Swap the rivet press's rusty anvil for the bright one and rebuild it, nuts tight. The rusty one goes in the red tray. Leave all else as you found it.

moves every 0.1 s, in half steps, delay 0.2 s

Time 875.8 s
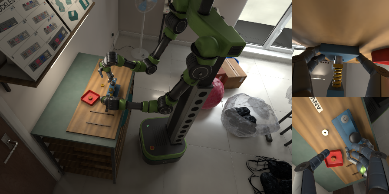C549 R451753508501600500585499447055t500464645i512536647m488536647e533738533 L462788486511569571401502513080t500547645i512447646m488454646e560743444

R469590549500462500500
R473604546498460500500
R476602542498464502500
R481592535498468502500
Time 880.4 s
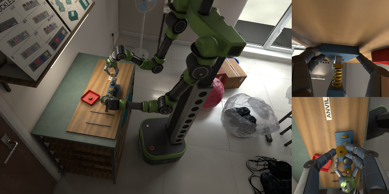C549 R463754521500600500599500487020t500483645i512520646m488519647e549745545 L462788486511569571401502513080t500547645i512447646m488454646e559743444

hold
R502506500
Li500539493
hold
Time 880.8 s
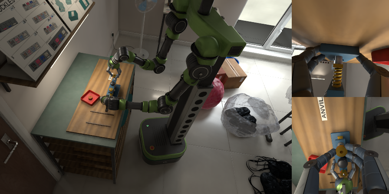C549 R466757520500600500599500487020t500482645i512519646m488519647e552745546 L462788486511569571401502513080t500547645i512447646m488454646e559743444

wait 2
R500502500
R500506500
R500508500
R502510502
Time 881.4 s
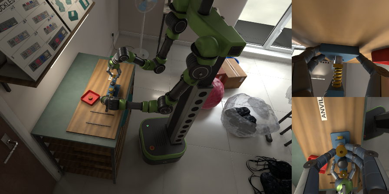C549 R466757520500600500599500487020t500482645i512519646m488519647e552745546 L462788486511569571401502513080t500547645i512447646m488454646e559743444

R502510502
R502510502
R502512500
R502512500
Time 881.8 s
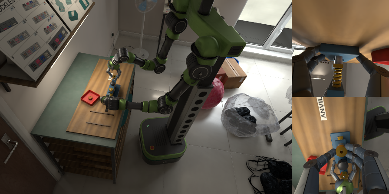C549 R466759520501600500599500487020t500482645i512519646m488519647e553746546 L462788486511569571401502513080t500547645i512447646m488454646e559743444

R502512500
R502510500
hold
hold
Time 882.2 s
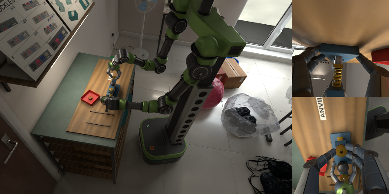C549 R466761520500600500599500487020t500482645i512519646m488518647e554746546 L462788486511569571401502513080t500547645i512447646m488454646e559743444

hold
L502498500500500500500
hold
hold
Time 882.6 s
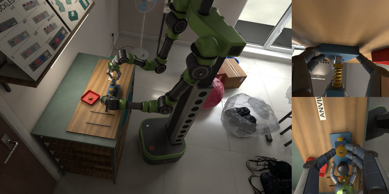C549 R466762520501600500599500487020t500482645i512519646m488518646e554746547 L462788486511569571401502513080t500547645i512447646m488454646e559743444

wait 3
R502500500t500507498i500495499m500493498
Rt500502500i500499500m500498500
Rt500499500i500501500m500501500
R504498499t500498500i500502500m500502500
R512498498t500497500i500503500m500503500
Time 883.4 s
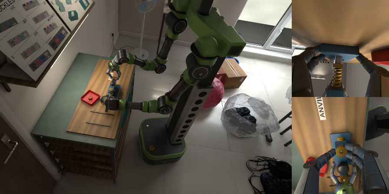C549 R466762520500600500599500487021t500481646i512520646m488519647e554746547 L462788486511569572401502513080t500547645i512447646m488454646e559743444

R520498498t500494500i500506500m500506500
R530500496t500484500i500514500m500514500
R536500497500498500500t500475498i500521500m500520499
R538500496t500467497i500526500m500525500 L502502500
